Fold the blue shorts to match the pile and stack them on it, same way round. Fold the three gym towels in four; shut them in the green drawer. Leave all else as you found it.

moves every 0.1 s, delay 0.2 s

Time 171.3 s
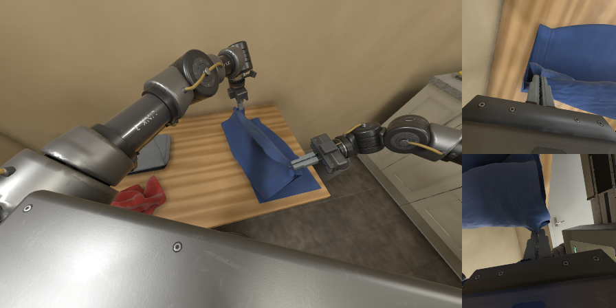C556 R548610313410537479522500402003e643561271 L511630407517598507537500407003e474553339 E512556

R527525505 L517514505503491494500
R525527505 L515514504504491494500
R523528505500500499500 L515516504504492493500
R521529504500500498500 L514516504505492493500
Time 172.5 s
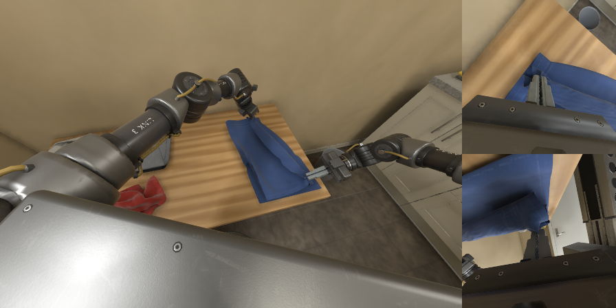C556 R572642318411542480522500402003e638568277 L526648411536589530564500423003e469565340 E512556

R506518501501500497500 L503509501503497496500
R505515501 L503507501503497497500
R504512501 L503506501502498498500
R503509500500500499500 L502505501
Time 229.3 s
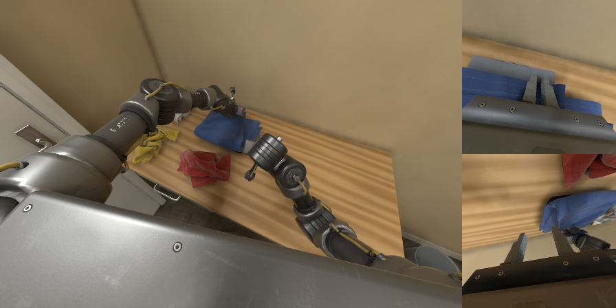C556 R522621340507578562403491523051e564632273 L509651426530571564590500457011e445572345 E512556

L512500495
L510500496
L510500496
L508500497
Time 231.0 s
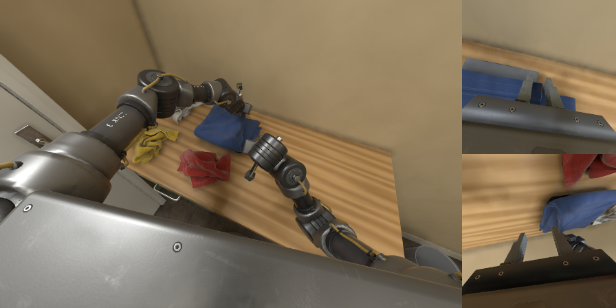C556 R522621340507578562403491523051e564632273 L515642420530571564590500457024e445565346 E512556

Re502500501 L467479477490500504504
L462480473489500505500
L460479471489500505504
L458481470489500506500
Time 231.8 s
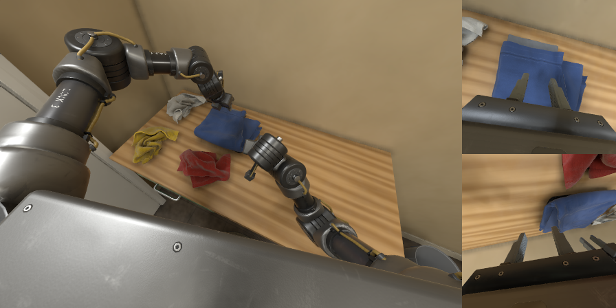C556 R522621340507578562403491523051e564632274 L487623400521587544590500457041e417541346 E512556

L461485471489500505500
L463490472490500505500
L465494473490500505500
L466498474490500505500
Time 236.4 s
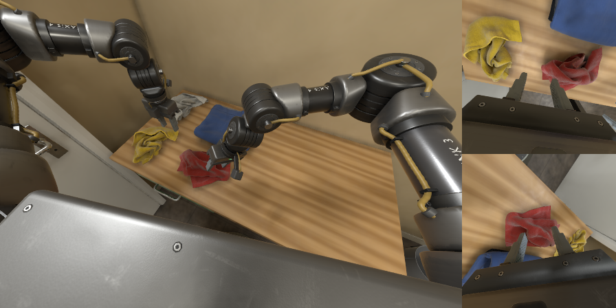C556 R485624321462592505414467462051e570546320 L435615361500600500590500457048e386526332 E512556

R544491507495513482500e492462493
R537490506496512485500e493470493
R530490504497511488500e494476494
R523492503498508491500e495482495
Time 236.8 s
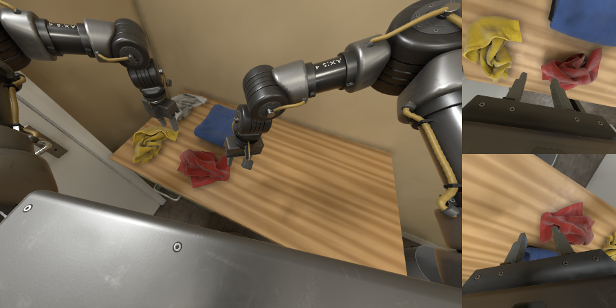C556 R504621324488599501402489481051e568527317 L435615361500600500590500457048e386526332 E512556

R514494502499505494500e496487496
R507497501e498495498
hold
hold
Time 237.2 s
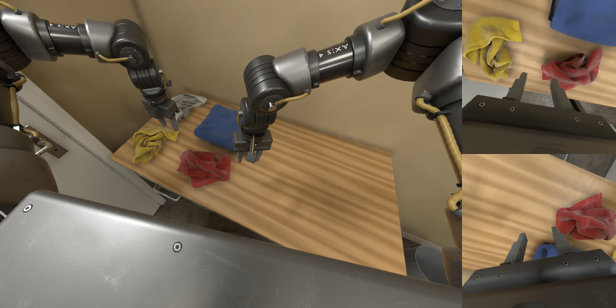C556 R512618325500600500400500492051e566519315 L435615361500600500590500457048e386526332 E512556

hold
R500498500 L500498500
R500491499e500491500 L500491499e500492500
R500483499e500483500 L500483499e500483500
R500476500e500477500 L501476500e500477500
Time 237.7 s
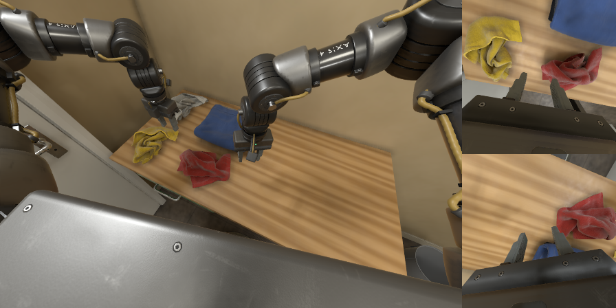C556 R512617325500600500400500492051e566519315 L435615361500600500590500457048e386526332 E512556

R500473499e500475499 L500473499e500475499
R500474500e500475499 L500474500e500476499
R500477500e500477500 L500477500e500478500
R500479500e500479500 L500479500e500479500
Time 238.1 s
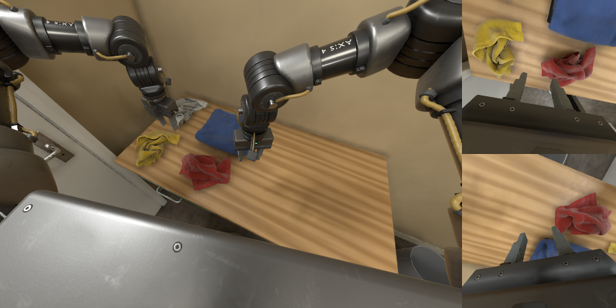C556 R512616325500600500400500492051e566518315 L435613361500600500590500457048e386525332 E512556

R500480500e500480500 L500480500e500480500
R500481499e500481500 L500481500e500481500
R500485499e499484502 L500485500e500483501
R500492500e499490502 L500492500e500489501
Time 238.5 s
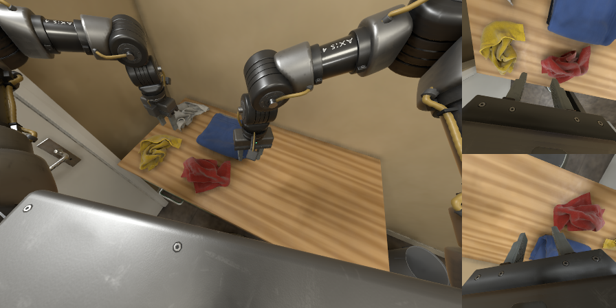C556 R512616325500600500400500492051e566519314 L436613361500600500590500457048e386526331 E512556

hold
hold
hold
hold
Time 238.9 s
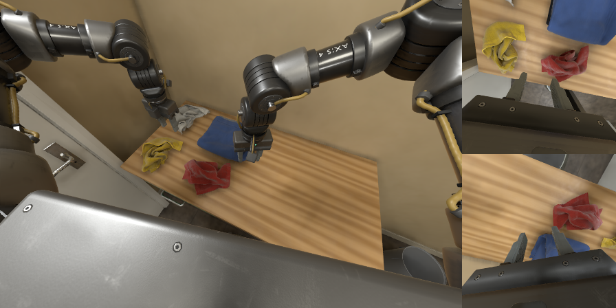C556 R512618325500600500400500492051e566519315 L435615361500600500590500457048e386526332 E512556

hold
L498503496500497500500
L496508493500495500500
R500500500 L493513490500492500500
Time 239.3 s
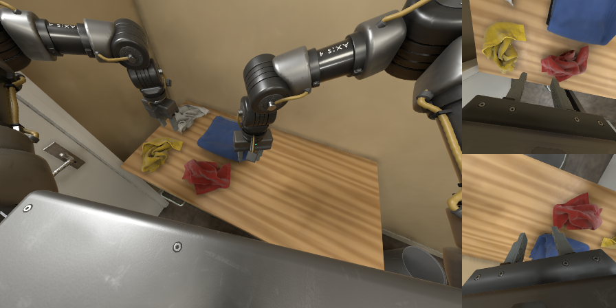C556 R512617325500600500400500492051e566519315 L435615361500600500591500458048e386526332 E512556

L491515488500489500500
L489517485500486500500
L489519483500484500497
L488521482500483500500
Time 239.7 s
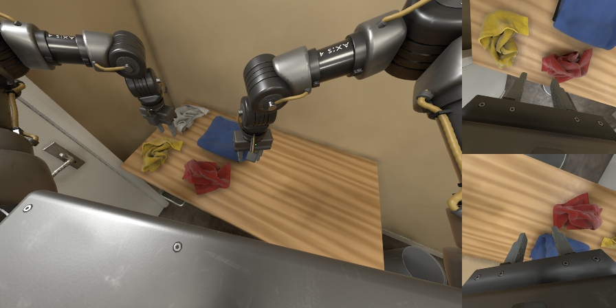C556 R512617325500600500400500492051e566519315 L432620357500600500595500469048e383529331 E512556

L488521483500484500500
L488522482500484500500
L488522482500484500497
L487522482500483500500
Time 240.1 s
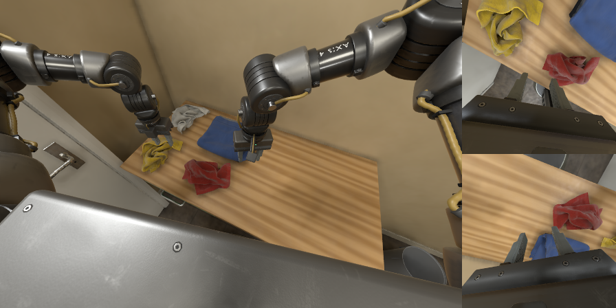C556 R512617325500600500400500492051e566519315 L427630349500600500600500496045e376537328 E512556

L487521482500484500500e487512491
L487521482500484500500e488511491
L487522482500484500497e488511491
L488522482500484500500e489514491
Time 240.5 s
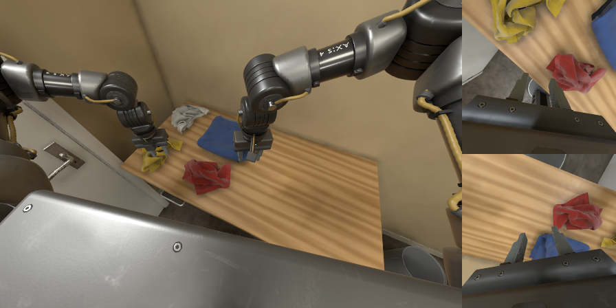C556 R512617325500600500400500492051e566519315 L421639342500600500598500519042e371542324 E512556

L489522482501484500500
L491523481501484499500
L492523481502484498500
L493524480502485497500
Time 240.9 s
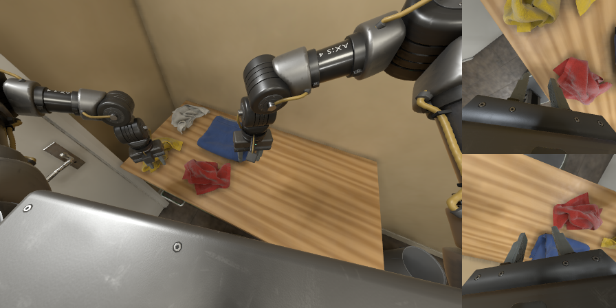C556 R512618325500600500400500492051e566519315 L417649334500600501591499542039e366549320 E512556

L494524480503485497497
L495524480503485497500
L495525480503485497500e488519483
L495525480503485497500e487520481
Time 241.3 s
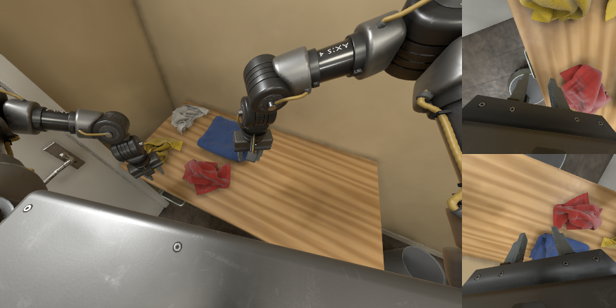C556 R512618325500600500400500492051e566519315 L414659326504600505579494561036e361556314 E512556

L495525479503485497500
L494524479503485497500
L494524480502485497500
L495524481502486497497
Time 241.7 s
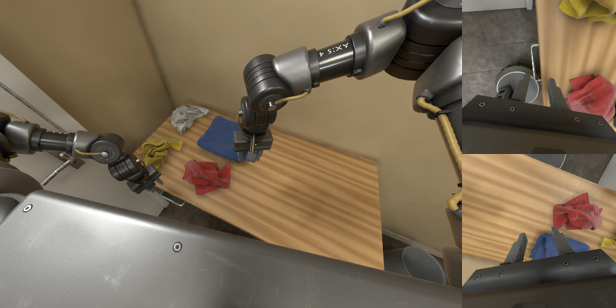C556 R512618325500600500400500492051e566519315 L412669319506599509566489574036e357562308 E512556

L496524482503486497500
L497523484504487497500
L499520488506490496500
L502518492508494495500
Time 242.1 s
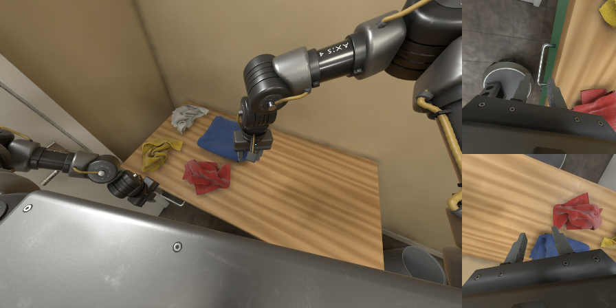C556 R512618325500600500400500492051e566519315 L410680310508599515547483587033e354570301 E512556

L504516496511498494500
L506514500512500494500e496519481
L506512502513500494500e498521482
L507512503513500494500
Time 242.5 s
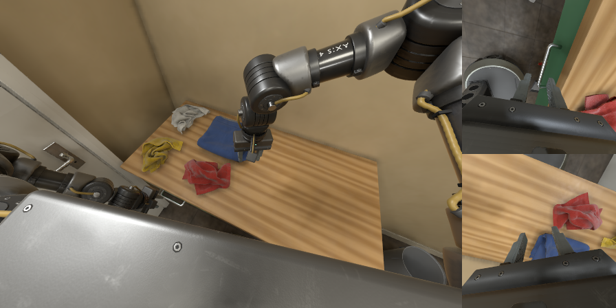C556 R512618325500600500400500492051e566519315 L411687308513596526541471587033e353574297 E512556

L507512504513501494500
L508512504513501494500
L508512503513500494500
L507511502512500494500
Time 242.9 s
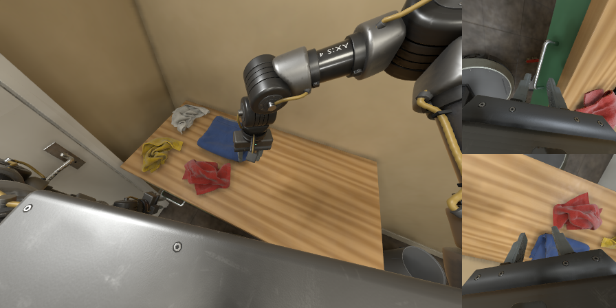C556 R512618325500600500400500492051e566519315 L413692309520588542538453580033e353584291 E512556

L506511503512500495500
L506509503512500495500
L506508501510500495500
L504506500508500497500
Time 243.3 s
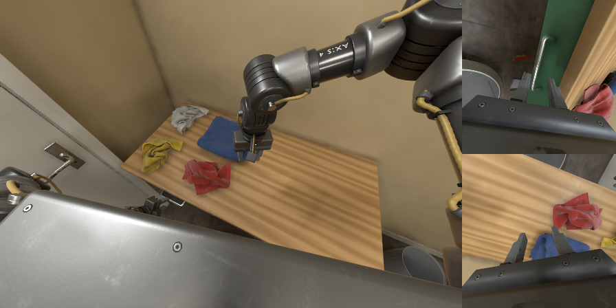C556 R512618325500600500400500492051e566519315 L416697310527578556533438571033e357595288 E512556

L503505501505500498500
L502503501503500499500
hold
hold
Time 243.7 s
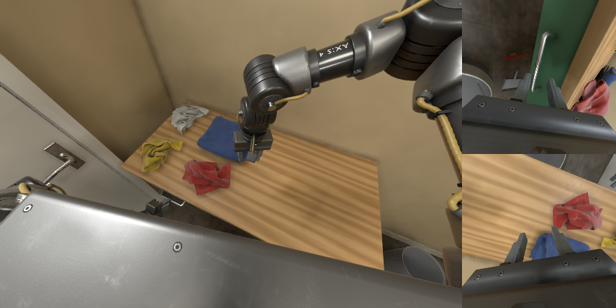C556 R512618325500600500400500492051e566519315 L417699310530571564530429564033e361603284 E512556

hold
L501503502
L501506505
L501508507
L501508508
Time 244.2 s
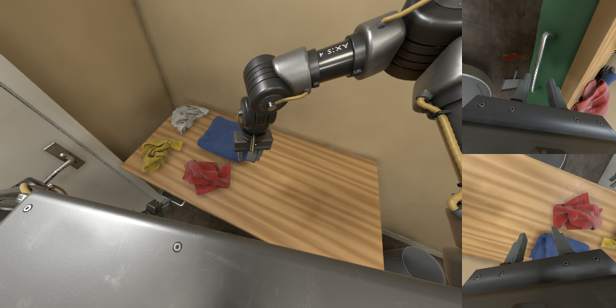C556 R512618325500600500400500492051e566519315 L417700311530571564530429564033e362604284 E512556

L501509508
L501510508
L501510508
L501510508
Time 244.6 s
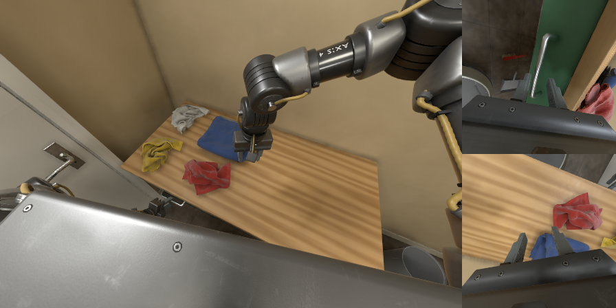C556 R512618325500600500400500492051e566519315 L418704314530570564530429564033e364606285 E512556

L502510508
L502510508
L501508507
L501506506499500500500
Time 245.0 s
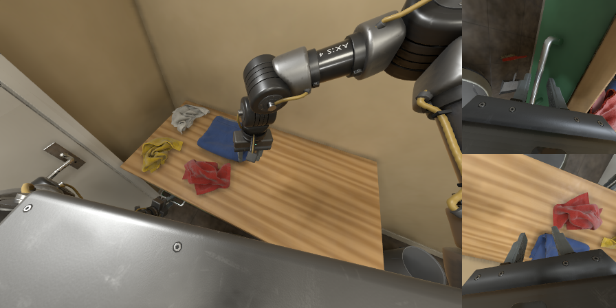C556 R512618325500600500400500492051e566519315 L418708318530570564530429564033e366608287 E512556

L500504503e503501506
hold
L501500501500500500500
hold
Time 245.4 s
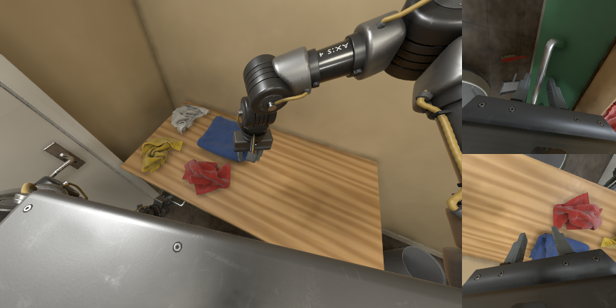C556 R512618325500600500400500492051e566519315 L418710320530571564530429564033e367608288 E512556

hold
L501500500500500500467
hold
hold
hold
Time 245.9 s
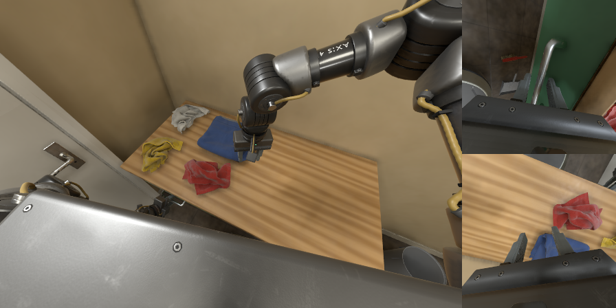C556 R512617325500600500400500492051e566519315 L418710320530571564530429564033e367608288 E512556

hold
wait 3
L499499499
L498499497
L496499493
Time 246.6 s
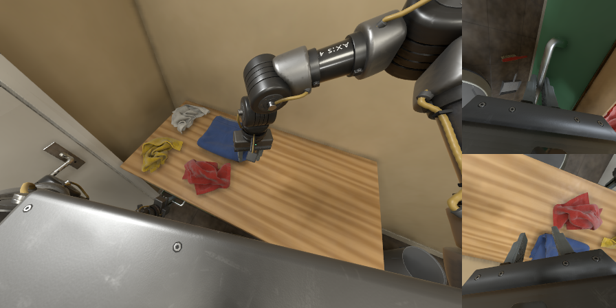C556 R512617325500600500400500492051e566519315 L419710319530571564530430564012e367608288 E512556

L494499488
L491499482
L489500477
L488500476
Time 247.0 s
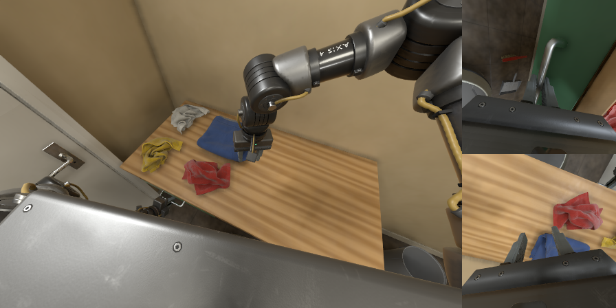C556 R512618325500600499400500492051e566519314 L417710316530571564530429564012e366609286 E512556

L489500478
L490500480
L491500481
L490500481
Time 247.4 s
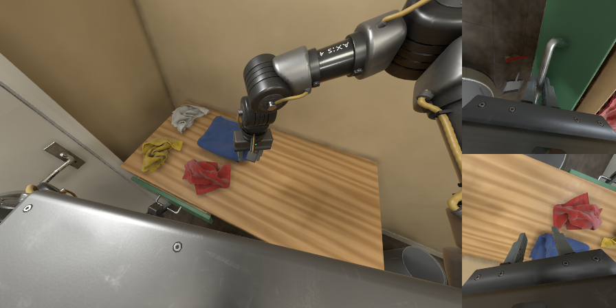C556 R512617325500600500400500492051e566519315 L414710309531570564530429564012e365609283 E512556

L490500481
L490500480
L490500480
L490500481
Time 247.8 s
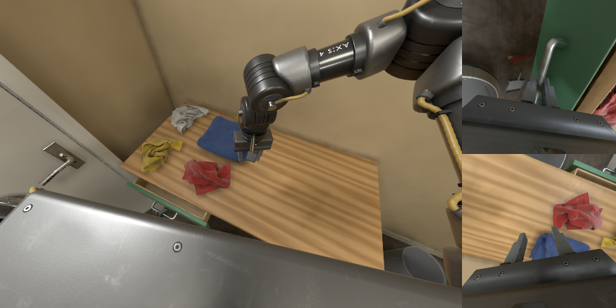C556 R512617325500600500400500492051e566519315 L410710302531570564530429564012e364610278 E512556

L491500481
L491500481
L490500481
L491500481
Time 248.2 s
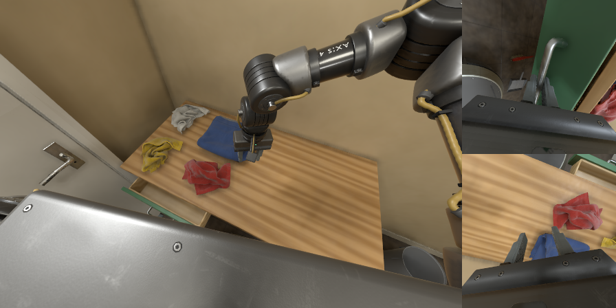C556 R512618325500600500400500492051e566519315 L406710293531571564530429564012e363610273 E512556

L490500481
L491500481
L491500481
L491500481
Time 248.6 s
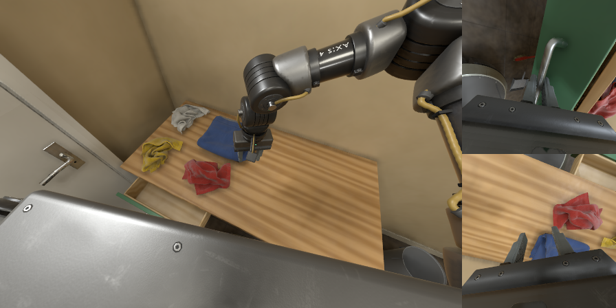C556 R512617325500600500400500492051e566519315 L403710287531571564530429564012e362611269 E512556

L491500481
L491500482
L492500484
L493500487
